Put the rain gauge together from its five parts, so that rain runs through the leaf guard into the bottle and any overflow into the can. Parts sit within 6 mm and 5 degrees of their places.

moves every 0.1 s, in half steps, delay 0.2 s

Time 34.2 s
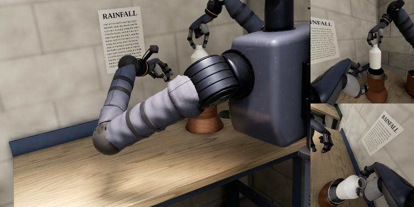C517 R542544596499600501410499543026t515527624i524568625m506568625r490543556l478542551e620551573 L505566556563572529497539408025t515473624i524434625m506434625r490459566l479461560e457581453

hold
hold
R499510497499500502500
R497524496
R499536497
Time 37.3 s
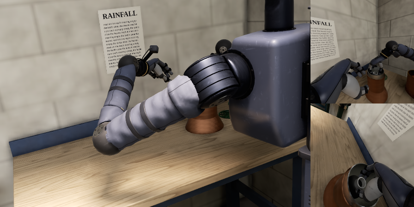C517 R541597594499600500409499541030t515525624i524570625m506570625r490543556l478542551e635579564 L505566556563572529497539408031t515476624i524431625m506431625r490459566l479461560e457581453

Rm500503500
R498496499 L502502501
R498484499 L516504499
R500466500 L534510499500504500500
R500448500t500499500m500499500r500499502l500499501 L556516498500506500500
R500434500r500498504 L577520497501508498500
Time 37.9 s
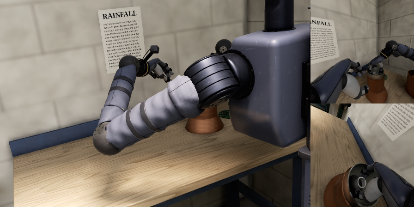C517 R541596594499600500409499541037t515522624i524573625m506574625r490543556l478542551e635579564 L506566556563572529497539408031t515476624i524431625m506431625r490459566l479461560e457582453

R505426503500506504500r500497505l501498505 L591524495501510498500
R511424505499512511500r500499506l501499504 L602526496501514498500
R523424513498520517500 L606528496500516500500
R533426523499526521500r500500504l500500502 L606530497500516500500
R542434529500528524500 L606530497501516498500
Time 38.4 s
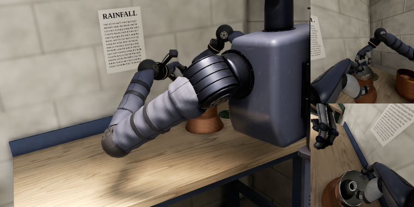C517 R542579595495600500411495545037t515521624i524573625m506573625r490540561l479539555e633573568 L527572555566571523490540409031t515476624i524431625m506431625r490459566l479461560e463587458

R543442530499528526500l500500502 L606528496501516498500
R543450530499528526500l500500502 L606528496501516498500
R543452530499528526500r500500501 L606528497501516498500
R546456529498528523500l500500501 L604530496500516500500
R546460529498528523500 L605530495500514500500
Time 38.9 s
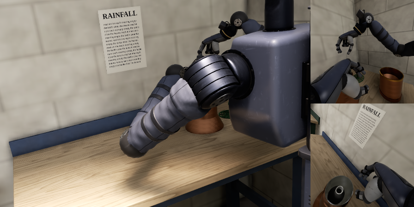C517 R552561602473596503428478566037t515521624i524573625m506573625r490540565l478539558e642570566 L556580554569571513476540411031t515476624i524431625m506431625r490459566l479461559e474594469

R543462530500528524500 L605528495501514498500
R545464531500530524500 L604528496501514498500
R547466531499530526500 L595526497501512498500
R547466531499528526500 L584522496500508500500
R549466532500528524500 L562518496500506500500
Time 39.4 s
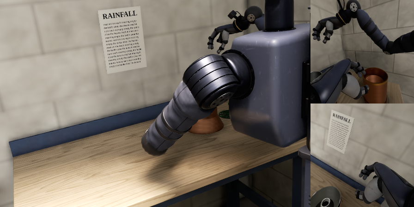C517 R563550610454588512455465582037t515521624i524573625m506573625r490540566l478539559e652571563 L584588553571570504464540416031t515476624i524431625m506431625r490459566l479461560e490599479

R550468535500528524500 L541510498
R553470537500530524500 L521506499
R556472540500528524500
R558476541499526521500 L497500501500500500500
R554482539499524520500e519502487
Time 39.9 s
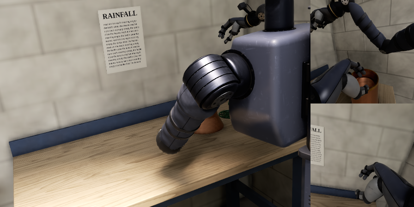C517 R576541620439575525487459590037t515521624i524573625m506573625r490540566l478539559e659572559 L599592552572570500460541418031t515476624i524431625m506431625r490459566l479461560e500601483

R543488530499518515500
R532494522500512509500
R516498512500506504500
L500500500
hold
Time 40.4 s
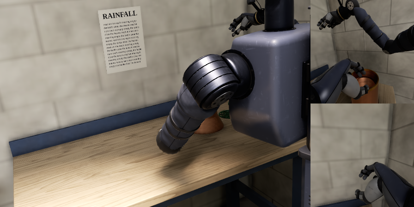C517 R589536630434565536510460591037t515521624i524573625m506573625r490540566l478539559e664573556 L599592552572570500460541418031t515476624i524431625m506431625r490459566l479461559e500601483

hold
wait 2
R500500500 L499510497
L499524497
L499536497
L501542498
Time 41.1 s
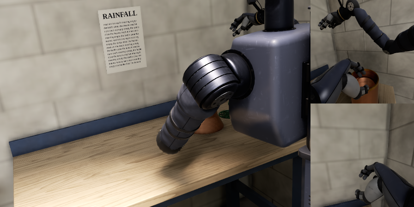C517 R589536630434565537511460591037t515521624i524573625m506573625r490540566l478539559e664573556 L599592552572570500460541418031t515476624i524431625m506431625r490459566l479461560e500601483

L501544498500502500500
L500544500
L500536500
L500528500
L498516499
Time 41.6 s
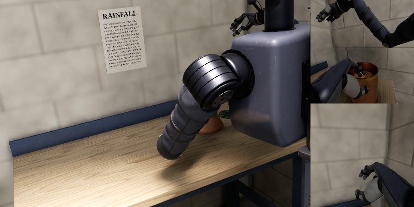C517 R589536630434565537511460591037t515521624i524573625m506573625r490540566l478539559e664573556 L599603552572570499460541418031t515476624i524431625m506431625r490459566l479461560e500604479

hold
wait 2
Lt500496500i500504500m500504500
hold
Lt500496500i500505500m500504500
Lt500496500i500505500m500504500
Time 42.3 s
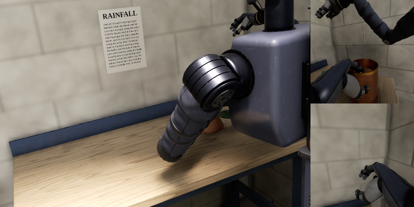C517 R589536630434565537511460591037t515521624i524573625m506573625r490540566l478539559e664573556 L599607552572570499460540418029t515475624i524431625m506432625r490459566l479461560e500605478

Li500505500m500504500
Lt500497500i500505500m500504500
Lt500497500i500505500m500504500
Lt500497500i500505500m500504500
Lt500497500i500505500m500504500
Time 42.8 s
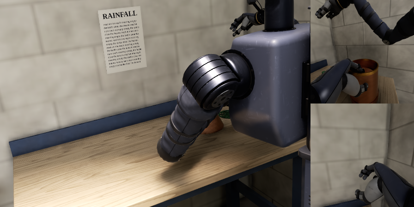C517 R589536630434565537511460591037t515521624i524573625m506573625r490540566l478539559e664573556 L599607552572570499460541418016t515469624i524439625m506438625r490459566l479461559e500605478

Lt500496500i500505500m500504500
Li500501500m500504500
Lt500496500m500504500
Lt500501500m500505500
Lt501492498i499506498m500503499
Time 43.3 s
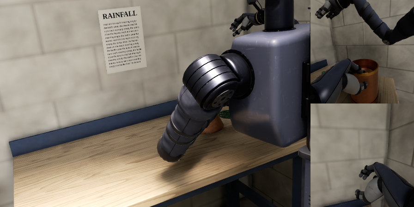C517 R589537630434565537511460591037t515521624i524573625m506573625r490540566l478539559e664573556 L599607552572570499460540418006t515465624i524444626m506445625r490459566l479461560e500605478

Lt503476490i497515494m499510494r500500498l500500498
L500500500t505462479i495521490m498516489r500500497
Lt506459476i494521490m498517488r500500497l501500497
Lm498518488r500500497
L500492500t505461477i494522490r500500497l501499498
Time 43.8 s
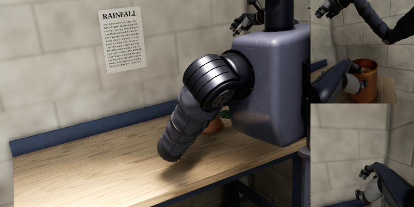C517 R589536630434565537511460591037t515521624i524573625m506573625r490540566l478539559e664573555 L599607552571570499459540418000t516461623i524447625m507449624r490460564l479461558e500605478

L500478500501498498500i494521489m498517489r500500497l500500498
L498456499503494499500t505460476r500500497l500500498
L498436499503494499500
L494426499504492497500r500499498l500499498
L493424501504492497500
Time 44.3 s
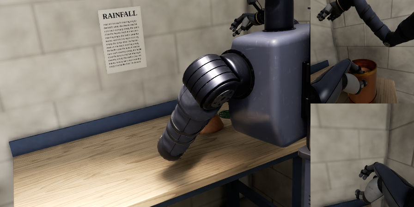C517 R589537631434565537511460591037t515521624i524573625m506573625r490540566l478539559e664573556 L599602552571570501462540417000t515461623i523448625m506450624r490460559l479460554e500605478

L493434501503494499500
L493450501503494499500r499499499l500499498
L493470501
hold
Lr500498499
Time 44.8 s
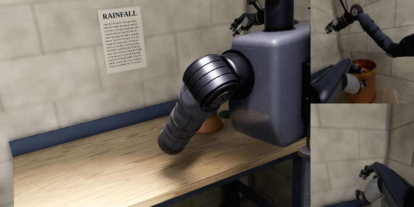C517 R589537630434565537511460591037t515521624i524573625m506573625r490540566l478539559e664573556 L597586552571570506467541415000t516461623i523447625m506450624r490459557l478459552e501602483

hold
hold
L499482497503498499500
L496464498e487476518
L493440501504494497500e475458530
L485424504504492497500e467444535
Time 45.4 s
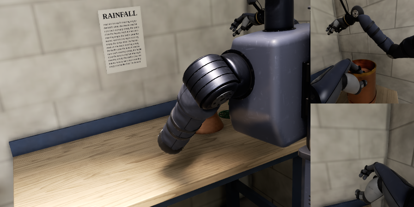C517 R589537630434565537511460591037t515521624i524573625m506573625r490540566l478539559e664573556 L597584552571570506468541415000t516461623i523447625m506450624r490457556l478458551e501601483

L469414509504488497500e464438534
L452412517504486500500
L435422524504486500500
L424434530504484497500t504461476m499515490
L413450534504484497500
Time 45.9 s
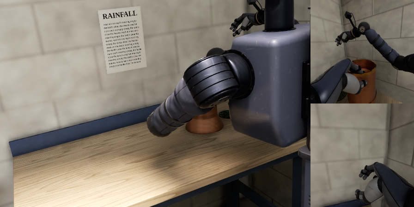C517 R589537630433565537511460591037t515521624i524573625m506573625r490540566l478539559e664573556 L591565555571569514475543413000t516461623i523447625m506450624r490457556l478458551e493587491

L408460536505484498500
L405472536505484498500
L402482537504484497500e457486475
L402492537504484497500e452482470
L402500537505484498500e457486469
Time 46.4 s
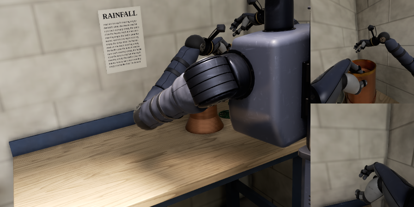C517 R589537630434565537511460591037t515521624i524573625m506573625r490540566l478539559e664573556 L568553565569568525489545411000t515461623i523447625m505450624r490457556l478458551e483581489

L413508534504488500500
L424512528503490499500
L445512522503492499500
L462510515
L482504505503498499500
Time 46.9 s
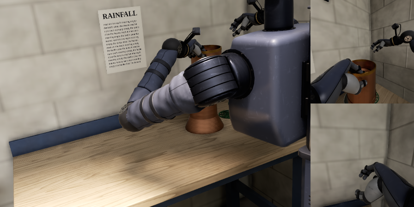C517 R589537630434565537511460591037t515521624i524573625m506573625r490540566l478539559e664573555 L544554574566567535500546411000t515461623i523447625m505450624r490457556l478458551e473578482

hold
Lt503461477i495522489
hold
L500498500
hold
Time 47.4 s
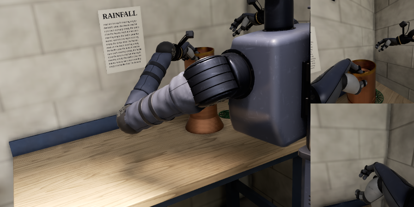C517 R589537630434565537511460591037t515521624i524573625m506573625r490540566l478539559e664573555 L539555577566566537502547412000t515461623i523447625m505450624r490457556l478458551e471579480

L500500496
L502506492504500500500
L500514491
L498520495
L499520497502500501500
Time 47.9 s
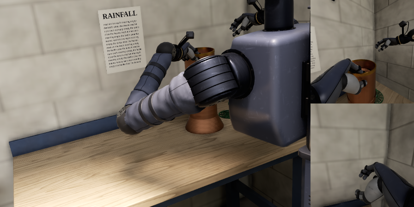C517 R589537630434565537511460591037t515521624i524573625m506573625r490540566l478539559e664573555 L539556576566566537502547412000t515461623i524447625m505450624r490457556l478458551e471580479

L500518500
L501512498
hold
hold
hold
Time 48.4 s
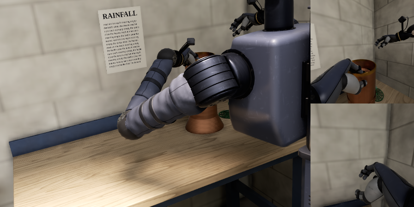C517 R589537631434565537511460591037t515521624i524573625m506573625r490540566l478539559e664573555 L539562576565566537502547412000t515461623i524447625m505450624r490457556l478458551e472583477

hold
Lt502461477m499514491
L499494497
hold
hold
hold
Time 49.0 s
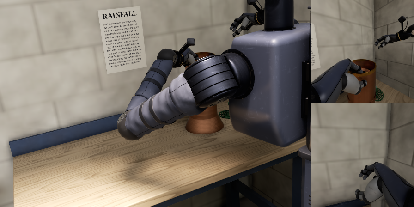C517 R589537630434565537511460591037t515521624i524573625m506573625r490540566l478539559e664573555 L539561576565566537502547412000t515461623i524447625m507450624r490457556l478458551e472583477

L500502500
L500504500501500498500
L498508499
L498510499
L500508504498500499500
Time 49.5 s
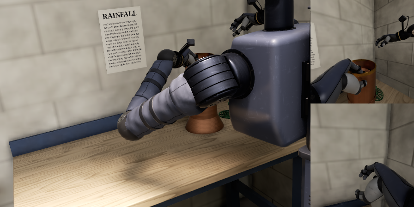C517 R589537630434565537511460591037t515521624i524573625m506573625r490540566l478539559e664573555 L539562576566566537502547412000t515461623i524447625m507450624r490457556l478458551e472583477

L500500509496500500500
L499496511496500500500
L500496509496500500500
L502500501
L502500492504500500500
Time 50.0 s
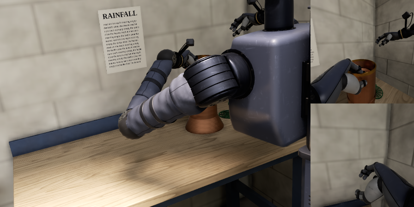C517 R589537631434565537511460591037t515521624i524573625m506573625r490540566l478539559e664573555 L539564578566567534503543410000t515461623i524447625m507450624r490457556l478458551e472582478

L501504489
L500504496
L500508504500500500500
L499510511497500501500
L499506506498500499500
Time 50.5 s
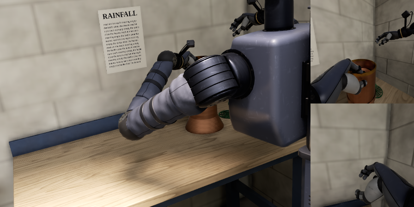C517 R589536630434565537511460591037t515521624i524573625m506573625r490540566l478539559e664573555 L539565577566567534503543410000t515461623i524447625m507450624r490457556l478458551e472583478

L499500502
hold
hold
L501504498
L501512498
L501516498
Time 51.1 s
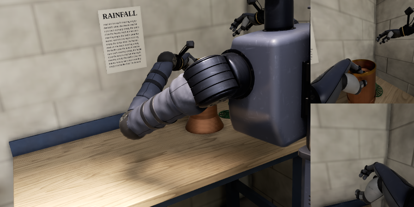C517 R589537630434565537511460591037t515521624i524573625m506573625r490540566l478539559e664573555 L539567578566568533503541409000t515461623i524447625m507450624r490457556l478458551e473583478

L501512498
hold
hold
L501502498500500500500
hold
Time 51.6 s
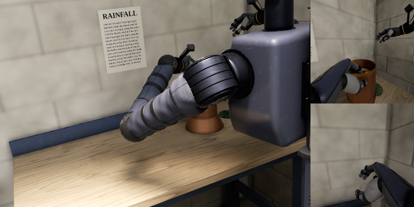C517 R589536630434565537511460591037t515521624i524573625m506573625r490540566l478539559e664573555 L539570578566568533503542409000t515461623i524447625m507450624r490457556l478458551e473585477

hold
Rt500498500i499502500m500502500 L500504500500500500500t500470485i496516492m498511494
Lt500489496i499506498m499504498
Lt500501500i500499500m500499500
Lt500502500i499498500m501498500
Lt499503500i500497500m501497500
Lt499504500i499497500m500497500
Lt499511500i500490499m500487500r500502503l500501504
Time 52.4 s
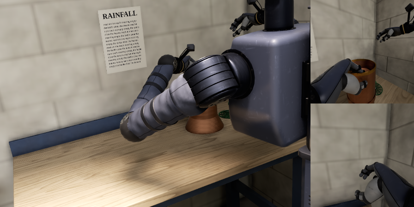C517 R589537630434565537511460591040t515519624i523575625m506575625r490540566l478539559e664573555 L539570578566568533503541409003t516463623i524444626m507447624r490457556l478458551e473585477

Lt500508501m499488501r500503504l500501503
L500498500r500501505l501502505
Li500498501r500501504l500500503
R500502500 L500496500r500500504l500500503
R501516498498500499500 L500482500r500500504l500500503
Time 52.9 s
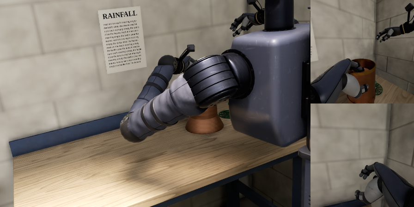C517 R589536630434565537511460591041t515519624i523575625m506575625r490540566l478539559e664573555 L539570578566568533503541409024t515473624i524434625m507434625r490459560l478460555e473585477

R499534497496498500500 L503462499r500500505l500500502
R497560496493498501500 L503446499r500500505
R495580496488498501500 L503438499r499499505l501501501
R495598496485496499500 L495444497r500500501
R494606495482496500500 L486456491r500500499
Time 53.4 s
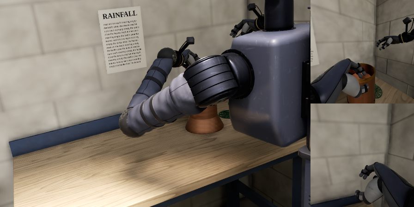C517 R589546630433566534510464593041t515519624i523575625m506575625r490540566l478539559e665576553 L539562578566568533503541409025t515473624i524434626m507434625r490460567l478460558e473582479

R492610494480496499500 L471474482r500500498
R494610495480496499500 L456492472
R494610495480494499500 L437510461r500500499
R495610493480494499500 L426526451
R495610493480496499500 L419536448
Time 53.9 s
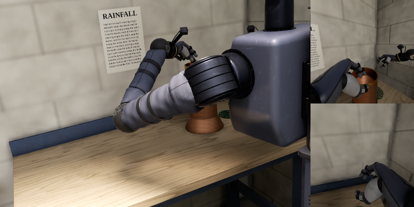C517 R587575628432571519507480598041t515519624i523575625m506575625r490540566l478539559e667586545 L532554573566568533503541409025t515473624i524434626m507434625r490460567l479461559e469577478

R493608492480496499500 L419540448
R494602495482496500500 L426538451
R495590496487498500500 L436532458e475506432
R497568496491498500500 L451520468
R497544496 L467512477
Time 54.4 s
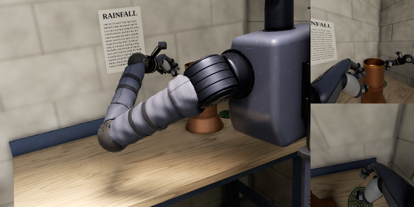C517 R585603626431573504502497600041t515519624i523575625m506575625r490540566l478539559e666594539 L511564560566568533503541409025t515473624i524434626m507434625r490460567l479461559e460582458

R500520500498500499500 L485506490
R500506500 L495502497
R500500500 L500500500
hold
hold
hold
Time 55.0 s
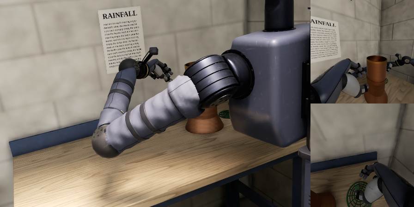C517 R585612625432573501502500600041t515519624i523575625m506575625r490540566l478539559e664597537 L505566556566568533503541409025t515473624i524434626m507434625r490460567l479461559e457582450

hold
L500502500
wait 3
R496512500
R488526501
R484538501
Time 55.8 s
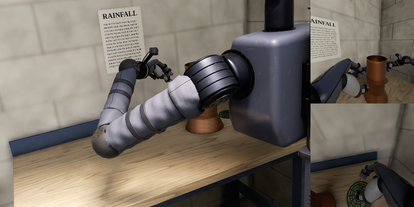C517 R585612625432573501502500600041t515519624i523575625m506575625r490540566l478539559e664597537 L505566556566568533503541409025t515473624i524434626m507434625r490460567l479461559e457583450

R482544500
R485540499
R489532499
R494516499
hold
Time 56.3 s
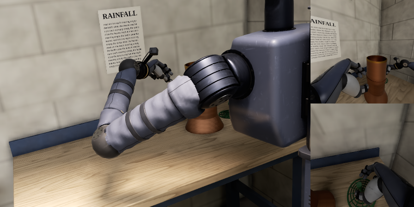C517 R581621625431573501502500600041t515519624i523575625m506575625r490540566l478539559e660601536 L505566556566568533503541409025t515473624i524434626m507434625r490460567l479461559e457583450

R500500500
hold
Rt500504501i500496500m500496501
Rt500511501i500488500m500489501
Rt500512500i500488500m500488500
Rt500512500i500488500m500488500
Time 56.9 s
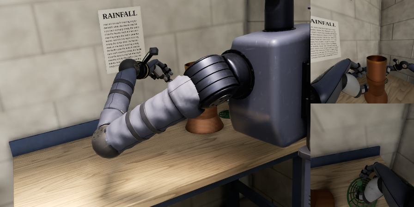C517 R580623625432573501502500600036t515521624i523572626m506573626r490540566l478539559e660602535 L505566556566568533503541409025t515473624i524434626m507434625r490460567l479461559e457583450

Rt501504499i500498499m500497499
Rt501509497i500496498m500496498r500500497l501500499
Rt502515494i499493497m500494496l501500497
Rt501515495m500493497r500500497
Ri498492497r500500497l501500498
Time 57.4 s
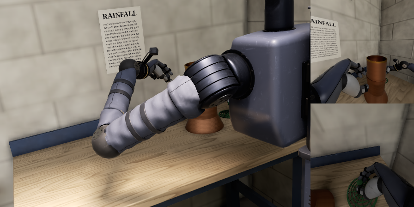C517 R580623625432573501502500600014t515533624i524562625m506561625r491540565l479539558e660602535 L505566556566568533503541409025t515473624i524434626m507434625r490460567l479461559e457583450

Rl500500498
R500496500i499492498r499500497l500500498
R500482500l500500498
R500462500501498503500r500500497l500501498e510484511
R500444500500496504500
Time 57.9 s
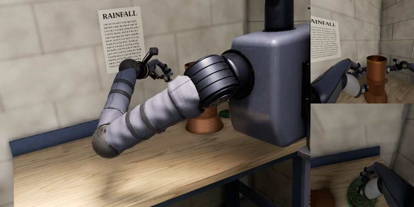C517 R580623625432573501502500600013t515533624i524562625m506561625r490540560l479540554e660602535 L505566556566568533503541409025t515473624i524434626m507434625r490460567l479461559e457583450

R499434502500496504500r500501498l500501498
R499430502499496506500
R497432501497494505500
R497442501498496504500r500501499l500501499
R499456502501496503500
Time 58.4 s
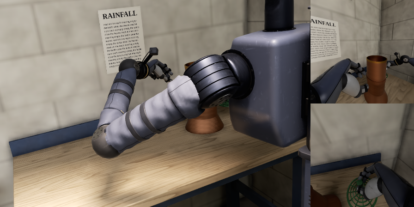C517 R580607625429570499499500600013t515533624i524561625m507561625r490541557l478541552e662597539 L505566556566568533503541409025t515473624i524434626m507434625r490460567l479461559e457582450

R500474500
Rr499501499
hold
hold
R500484500499500502500
R500462500498498504500
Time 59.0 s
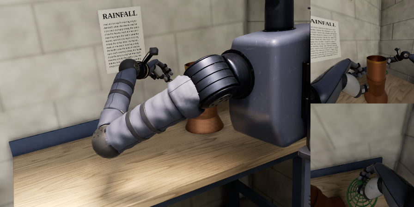C517 R580599626428569497496500600013t515533624i524561625m507561625r490542556l478542551e663594542 L505566556566568533503541409025t515473624i524434626m507434625r490460567l479461559e457582450

R499436502498496504500
R500420500498494504500
R498404499499492506500
R495394496497492510500
R494390495497492510500
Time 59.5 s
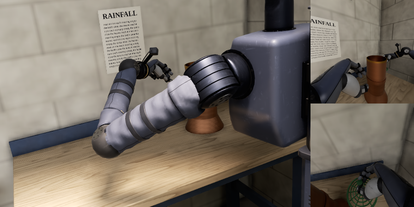C517 R580587626426567494494501600013t515533624i524561625m507561625r490542556l478542551e662589546 L505566556566568533503541409025t515473624i524434626m507434625r490460567l479461559e457582450

R491390491497490510500
R487392489499488511500
R483392485498488513500
R476394480497490512500
R468400474497490512500
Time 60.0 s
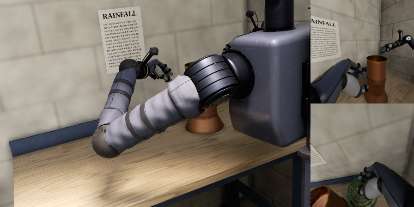C517 R577558624421560487485502599013t515533624i524561625m507561625r490542556l478542551e659579556 L505566556566568533503541409025t515473624i524434626m507434625r490460567l479461559e457582450

R457408464499490511500
R450420456499490511500
R446442452497490510500
R441468447498490508500
R441496447498492508500
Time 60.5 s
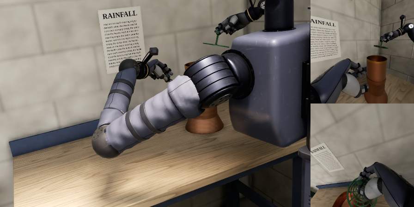C517 R568532615417551478476502597013t515533624i524561625m507561625r490542556l478542551e649570564 L505566556566568533503541409025t515473624i524434626m507434625r490460567l479461559e457582450

R443518448498494508500
R447540453498494508500
R455552461499494506500
R469550472498496504500t503514496i498492497r500501500
R482538482498498504500
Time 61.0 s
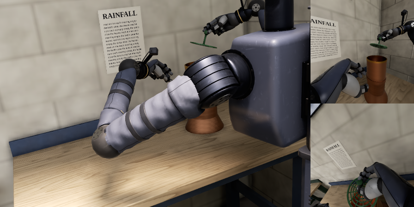C517 R552532601415545471469501595013t515533624i524561625m507561625r490542556l478542551e642575565 L505566556566568533503541409025t515473624i524434626m507434625r490460567l479461559e457582450

R493520492499498502500
hold
hold
hold
R500512500502500501500
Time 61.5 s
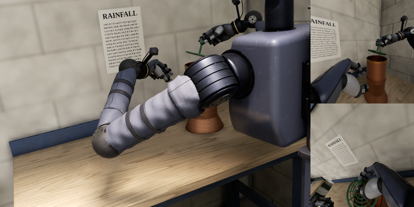C517 R548540597415543469466502594013t516533624i523561625m506560624r490543556l478542551e642581561 L505566556566568533503541409025t515473624i524434626m507434625r490460567l479461559e457582450

R501524498504502502500t501515495m499495498
R501532498
R500532500503500499500
R498532499502500496500
R498526499503500495500
